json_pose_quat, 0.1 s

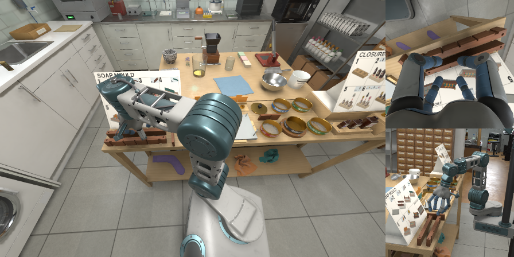R 328 465 131, 21 16 -96, 74 61 26, 54, tips 0 -36 158, 37 0 158, 0 37 158, -37 0 158. Base. Camera 13 174 605, 59 9 -80, 15 -99 0
{"arm": {"position": [0.328, 0.465, 0.131], "rotation": [0.061, 0.423, 0.896, 0.118], "gripper": 0.054, "thumb": [0.000, -0.036, 0.158], "index": [0.037, 0.000, 0.158], "middle": [0.000, 0.037, 0.158], "ring": [-0.037, 0.000, 0.158]}, "base": [0.000, 0.000, 0.000]}

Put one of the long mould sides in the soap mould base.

{"arm": {"position": [0.317, 0.511, 0.107], "rotation": [0.075, 0.306, 0.942, 0.112], "thumb": [0.000, -0.037, 0.158]}}
